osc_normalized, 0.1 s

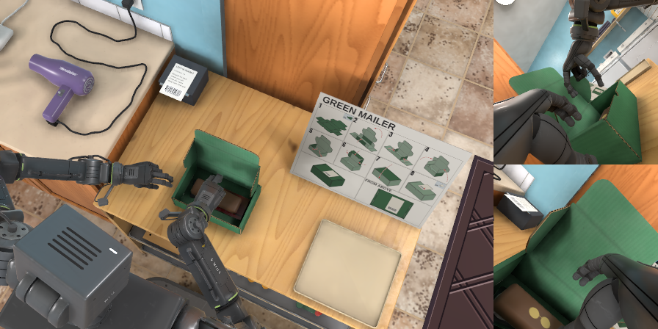R 433 -12 907, 31 -1 -95, 95 -1 31, 67, tips 13 -1 104, 19 79 105, 5 79 105, -8 34 55, -18 33 50. L 407 132 870, 26 -59 -76, -32 70 -64, 46, tips 12 -10 105, 20 -68 105, 6 -69 106, -8 -34 55, -18 -33 50. Base. Camera 86 -252 2230, 33 13 -94, 41 -91 2

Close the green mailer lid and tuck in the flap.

[0.001, -0.011, 0.067, -0.001, -0.114, 0.000, -0.68, 0.000, 0.000, 0.000, 0.000, 0.000, 0.000, 0.000, 0.000, 0.000, 0.000, 0.000, 0.000, 0.000, 0.000, 0.000, 0.000, 0.000, 0.000, 0.000, 0.000, 0.000, -0.15, 0.000, 0.000, 0.000, 0.000, 0.000, 0.000, 0.000, 0.000, 0.000, 0.000, 0.000, 0.000, 0.000, 0.000, 0.000, 0.000, 0.000, 0.000]
